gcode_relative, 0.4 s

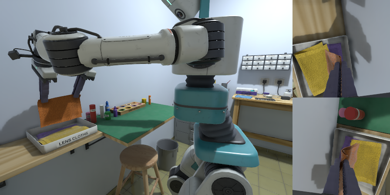R 647 66 202, 47 5 -88, -85 30 -43, 8. L 693 198 202, 41 -15 -90, 85 -30 44, 3. Base. Camera 71 628 336, 31 -93 -21, -95 -31 -1

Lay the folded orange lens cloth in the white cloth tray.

T1 G91 G1 X38.1 Y-8.5 Z-11.1 A-0.9 B-4.1 C-0.4 S6.5
T2 G91 G1 X39.4 Y-9.3 Z-10.5 A-1.0 B-4.1 C-0.6 S4.4
